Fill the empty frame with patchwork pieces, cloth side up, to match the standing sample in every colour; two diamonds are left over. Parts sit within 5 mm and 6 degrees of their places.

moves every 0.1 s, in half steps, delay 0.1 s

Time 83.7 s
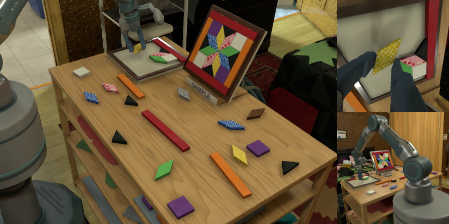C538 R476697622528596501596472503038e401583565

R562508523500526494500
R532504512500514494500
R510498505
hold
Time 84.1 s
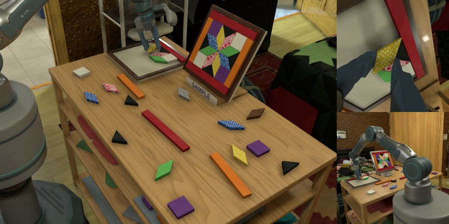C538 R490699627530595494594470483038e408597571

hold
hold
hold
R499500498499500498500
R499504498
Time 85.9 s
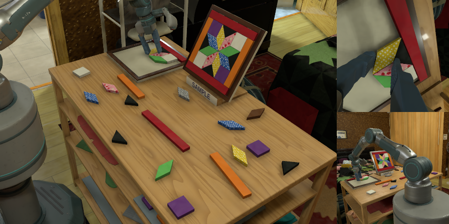C538 R491704627531595493593468482047e409600573

hold
hold
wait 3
R499494498
R497484497
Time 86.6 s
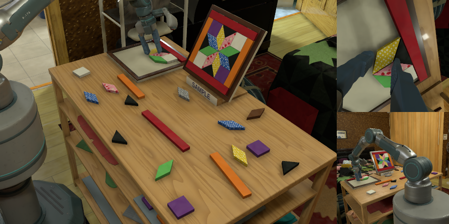C538 R491704627531595493593468482043e410600573

R499462493
R500442482500498500520
R503432452500494500500
R507434422501492502500
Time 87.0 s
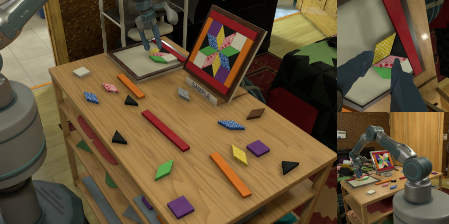C538 R491696624531595493593468483045e408596570

R512448394501490502500
R514468379500488503500
R516486372500486503500
R516494372500486503500
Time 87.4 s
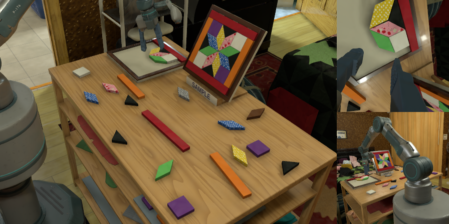C538 R494687602530595496595470491063e406582557

R514498373500488503500
R513498375500488503500
R514498373498488501500
R514496373498488501500
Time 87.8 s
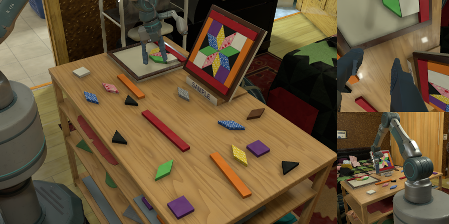C538 R498687575528596499596472500063e407575542

R513496372500486503500
R513496372500486503500
R514496373498488501500
R513496375498488501500
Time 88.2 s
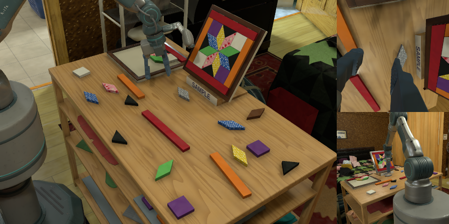C538 R501687548527596502596473510063e408571528

R513496375498486501500
R514498373500486503500
R514498373500488503500
R513498372498488501500
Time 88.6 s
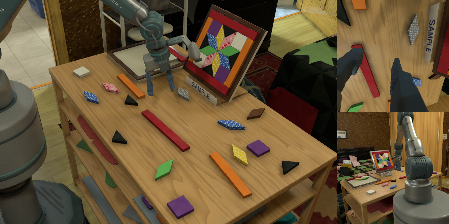C538 R505687521525597505595475519063e410571516

R513496375498486501500
R513496375498486501500
R514498373498488501500
R513496372498488501500
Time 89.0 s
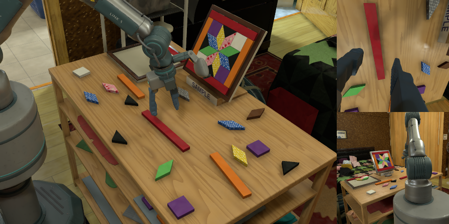C538 R508687494522597507593477529063e413574503

R513496372498488501500
R514496373498488501500
R513498375498488501500
R513502375498486501500
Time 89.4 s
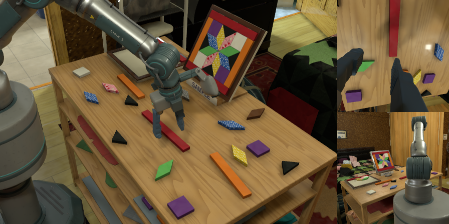C538 R512687467520598509590478537063e417581489

R514510373498486501500
R514522373497488500500
R513534375497488500500
R511542376498488501500
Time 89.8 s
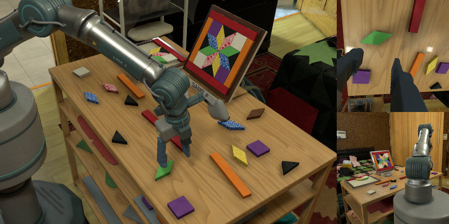C538 R515691440518598510586480546063e422594475

R512544383498488501500
R510538399497490500500
R505524432497494500500
R501512465499496498500
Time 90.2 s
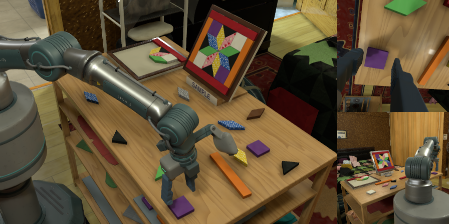C538 R518700417515598511583482553063e427618460

R501502489
hold
hold
R496498501
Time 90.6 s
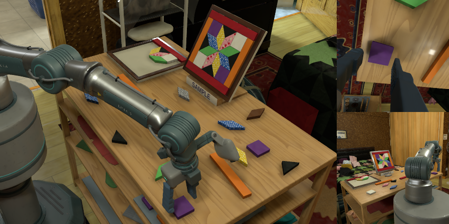C538 R518701414515598510582481555063e428626458

hold
hold
R494496502
R493496504
hold
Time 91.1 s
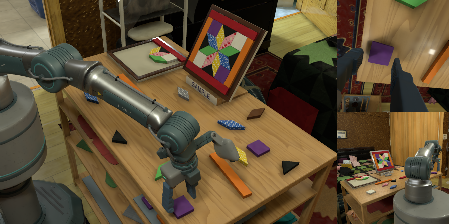C538 R518701414516598510582481554063e428625458

hold
hold
R497498503
R497502503500502500500
R498508504500504500500
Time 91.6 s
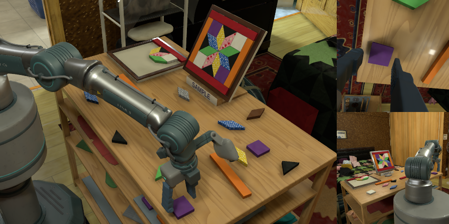C538 R518701414516598510582481554063e428624458

R498514504500504500500
R498520504
R497524503
R496524501
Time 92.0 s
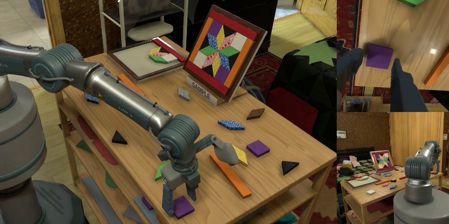C538 R518705415515598510583482553063e428625458

R496520501
R496512501
R496504501
hold
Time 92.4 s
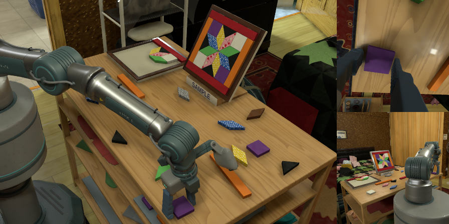C538 R518709415515598510583482553063e429627458

R494496500
R494496500500502500488
hold
hold
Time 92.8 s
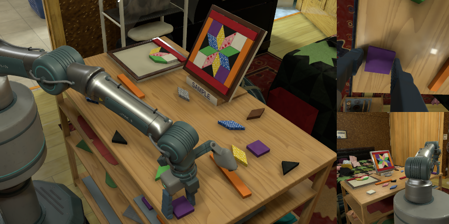C538 R518709415515598510583482552060e429627458

hold
hold
R496496501500500500496
hold
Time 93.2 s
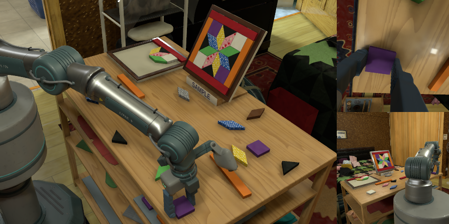C538 R518709415515598510583482552054e429627458

hold
R497492500
R497482503
R495458510
R494436521
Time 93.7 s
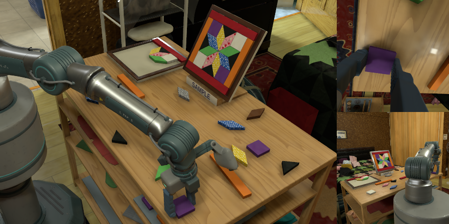C538 R518708415515598510584482552054e429626458

R489420552
R486418584500498500500
R482426611
R481444625
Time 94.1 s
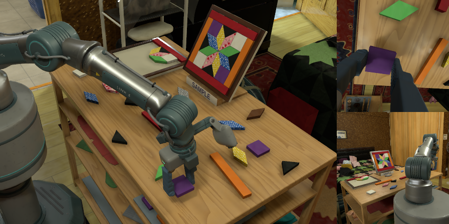C538 R517693425516598510583481552054e426608465

R481468631
R481484631503500500500
R480496629
R480496629
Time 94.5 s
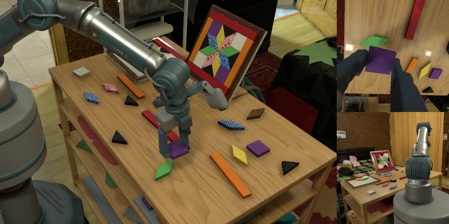C538 R513686452516598510583481553054e420589480

R481496631502498499500
R481496631
R481496631
R483496629
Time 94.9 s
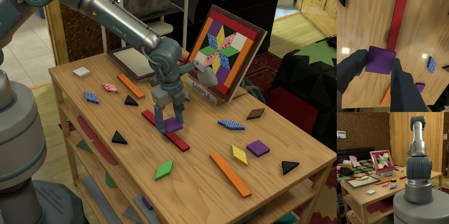C538 R510686480517598510583480553054e416579493

R483496629
R480498629
R480496629502498499500
R480496629
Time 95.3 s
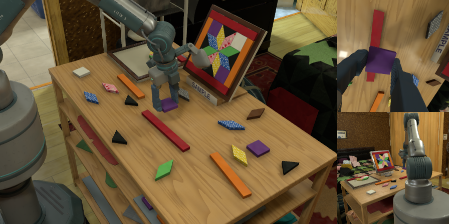C538 R506686511517598510582480553054e413573509

R481496631
R481498631
R483498629
R483496629503498497500
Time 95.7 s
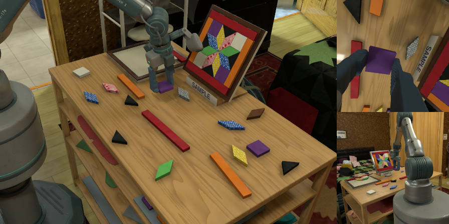C538 R503686535517598510582480553054e411572519

R481496631
R480498629
R480498629
R481496631
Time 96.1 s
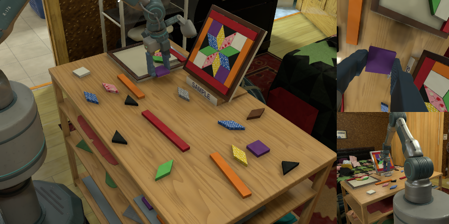C538 R499686563518598511581478554054e410574531

R481496631
R483498629
R481498628503498497500
R480498629
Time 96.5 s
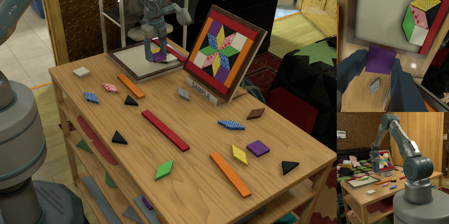C538 R496686590518598511581479554054e410578544

R480506629
R483518629
R483534629
R481542628
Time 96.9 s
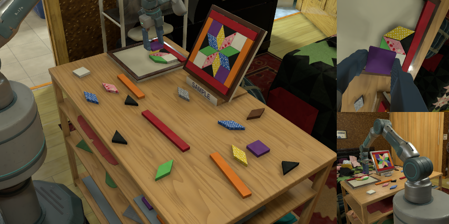C538 R493688618519597512581478554054e410587558

R482542619
R483536605503498497500
R488524571
R493512538
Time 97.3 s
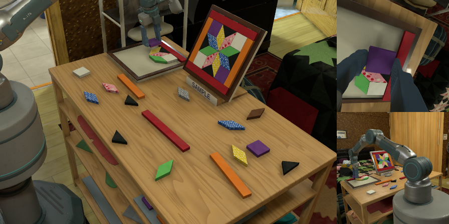C538 R489697643519597512581477555054e411603573

R499502511
hold
hold
hold
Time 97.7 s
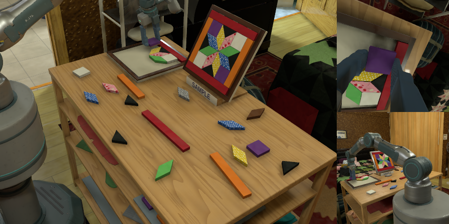C538 R489700649520597513580476555054e411607576

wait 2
R500496497
hold
R500496497
hold
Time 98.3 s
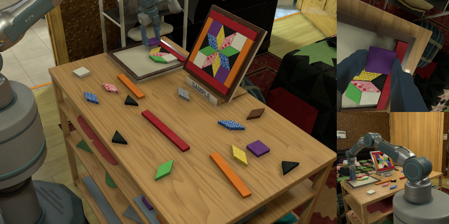C538 R489699648520597513580476555054e411607576

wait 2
R497498497
R497500497
R500504497500502503500
R500510497
R499516498
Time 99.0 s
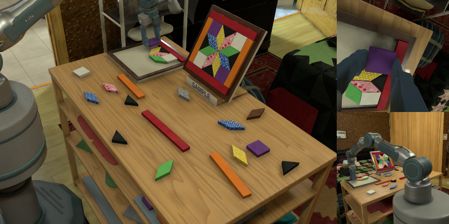C538 R489700648519597513581477554054e412608576

R496516498
R497512497
R500508497
R502502496
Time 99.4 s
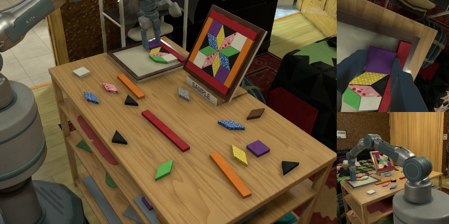C538 R489704648519597513581477554054e412610576

R502498496
hold
R500498497
hold
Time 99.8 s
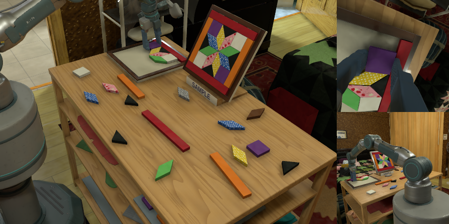C538 R490704648519597513581477554054e413610576

R497498497500500500510
R497498497500500500505
R499498498
hold
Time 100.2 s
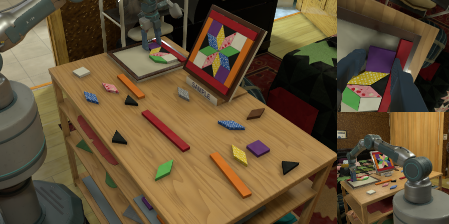C538 R490704647519597513581477554063e413610576

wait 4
R497498500
hold
hold
R496494498
R497486497
R495466494
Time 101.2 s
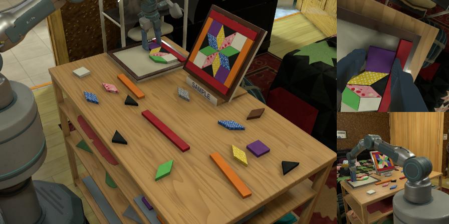C538 R490704647519597513581477554059e413610576

R490448485502498499488
R476444460502492499500
R462452432500488500500
R448468410498486501500
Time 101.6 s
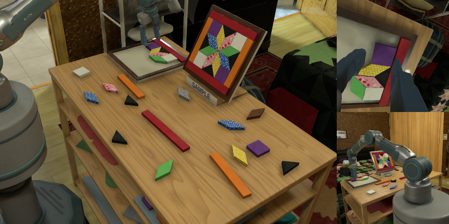C538 R488696644519597514580476556053e410601572

R440484398498484501500
R437496391498482501500
R435498389498480501500
R435498389498480501500
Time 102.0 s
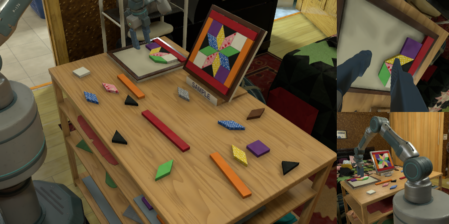C538 R476692623517597516572476565047e402580559

R437498391498482501500
R437498391498482501500
R437498391498482501500
R435498389498482501500
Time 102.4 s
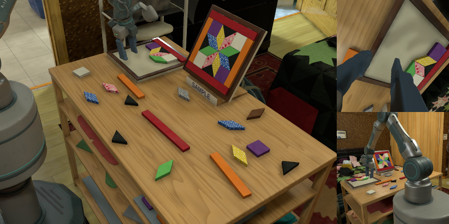C538 R463692600515597518562476574047e394567546

R435500389498482501500
R437508391498482501500
R437516391498482501500
R437522391498480501500
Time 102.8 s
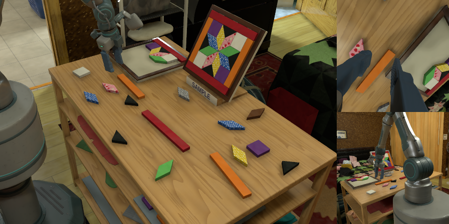C538 R449693576513597520552476582047e386559533

R436526394498480501500
R443528401498484501500
R451526413498486501500
R464518441498490501500
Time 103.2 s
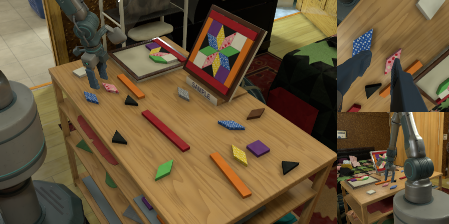C538 R436698554510597522540476588047e382555523

R481508469
R492502488497498500500
hold
hold
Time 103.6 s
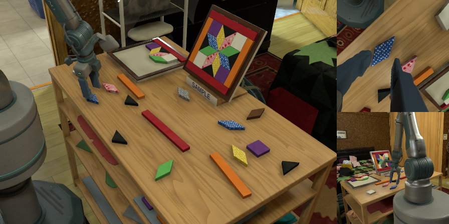C538 R431701546509597522536477590047e381555520

hold
hold
R499500498
R499502498500502500500
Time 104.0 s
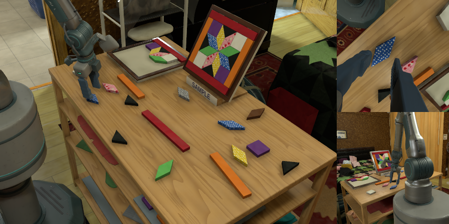C538 R431701546509597521536477590047e381555520

R500508497
R500516497500504500500
R499524498
R499526498
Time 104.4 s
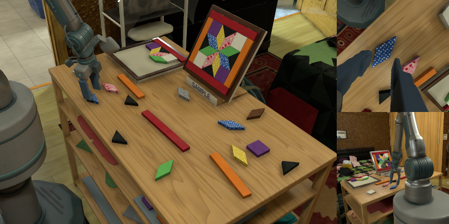C538 R432703545509597521538477590047e384556521

R499524498
R497518500
R497510500
R497504500
